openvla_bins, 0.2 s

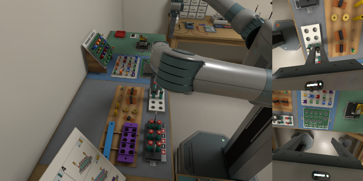R 211 -359 1013, -3 75 67, 18 -65 74, 128. L 98 7 918, -3 74 67, -99 -9 6, 17. Base. Camera 669, 3 -75 -67

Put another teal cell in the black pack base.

128 128 128 128 128 128 255 128 128 128 128 128 128 16 128 128 128
